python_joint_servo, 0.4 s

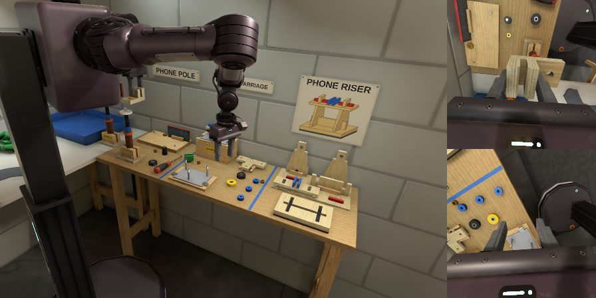R joints 108 63 -128 115 -66 -2 -129, 402 -302 210, 0 0 -100, -100 5 0, 50. L joints 127 64 -122 133 -80 12 87, 358 246 335, 0 0 -100, -93 -36 0, 44. Torso joints 874. Base. Camera -202 -888 649, 64 63 -44, 72 -70 5
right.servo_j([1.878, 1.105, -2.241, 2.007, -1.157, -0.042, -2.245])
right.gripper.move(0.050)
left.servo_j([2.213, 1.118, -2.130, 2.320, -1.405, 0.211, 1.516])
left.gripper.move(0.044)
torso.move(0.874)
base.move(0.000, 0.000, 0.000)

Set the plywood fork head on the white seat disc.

left.servo_j([2.214, 1.118, -2.129, 2.320, -1.405, 0.212, 1.517])
left.gripper.move(0.035)
base.move(0.000, 0.000, 0.001)
